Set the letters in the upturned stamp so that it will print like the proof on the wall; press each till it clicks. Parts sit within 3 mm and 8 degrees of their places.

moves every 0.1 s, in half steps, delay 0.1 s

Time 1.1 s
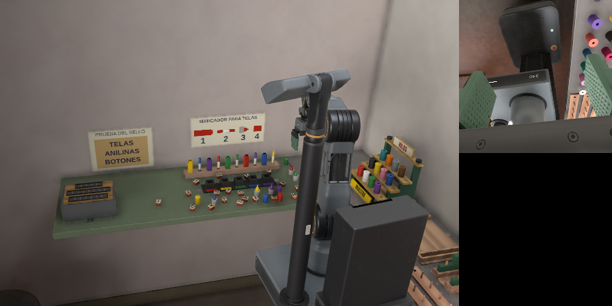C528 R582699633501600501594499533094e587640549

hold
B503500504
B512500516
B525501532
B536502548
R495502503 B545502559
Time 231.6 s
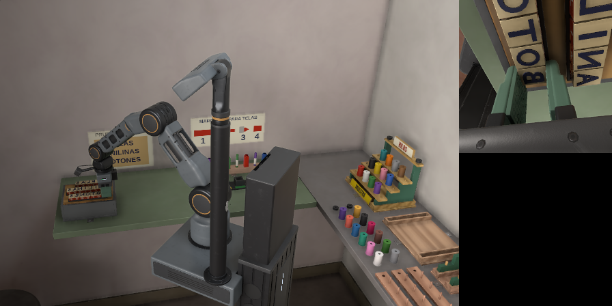C528 R387756630501600500475500597023e448658597

R500496500
R500496500499500503510
R501500502
R500504500
hold
R500502500500500500500
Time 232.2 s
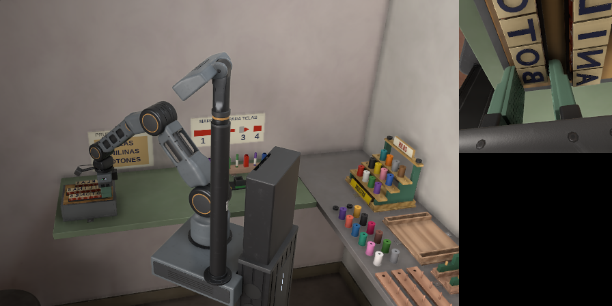C528 R387756630500600500475500597033e448658597

hold
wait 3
R500488500
R504472498500500500527
R514450492
R527436483
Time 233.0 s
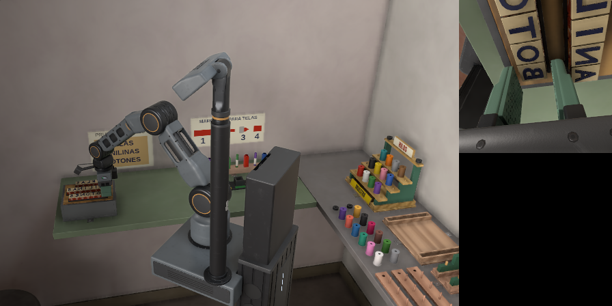C528 R387753630500600500475500597033e449657596

R549426468
R572424456
R587432447
R592446443
R579470449
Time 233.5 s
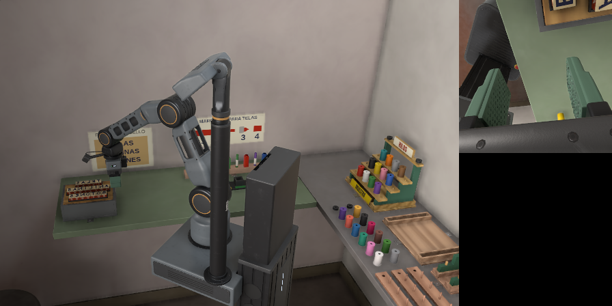C528 R402735621499600500475500597060e467645586

R563488461
R539498476
R521500488
hold
hold
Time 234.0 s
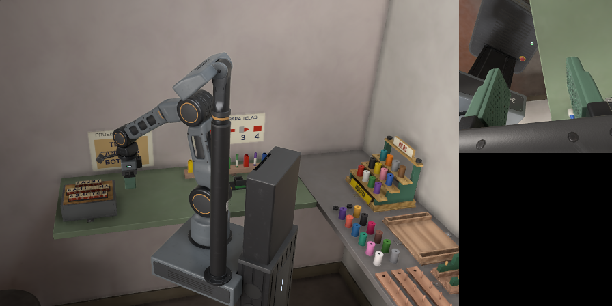C528 R416731612500600500475500597060e481640578

hold
hold
hold
hold
hold
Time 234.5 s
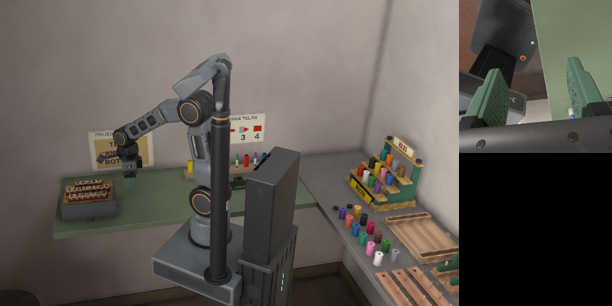C528 R416731612500600500475500597060e481640578

hold
hold
hold
hold
hold
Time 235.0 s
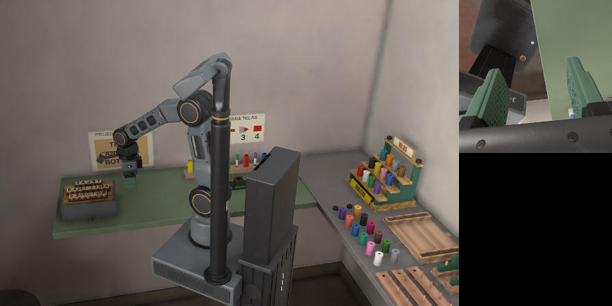C528 R416731612500600500475500597060e481640578

done
